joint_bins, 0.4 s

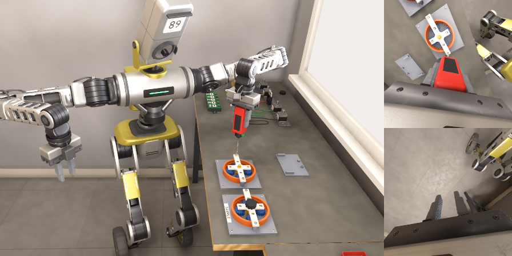R joints 122 93 -109 131 -83 100 6, 289 -360 117, 0 0 -100, -54 84 0, 30. L joints -32 109 58 135 -62 96 -1, 279 263 192, 1 0 -100, -87 -50 -1, 42. Torso joints 321. Base. Camera 1166 -314 773, -79 34 -51, 37 93 4

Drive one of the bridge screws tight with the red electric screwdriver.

128 129 128 129 128 128 128 69 132 130 130 125 134 132 128 74 128 128 128 128
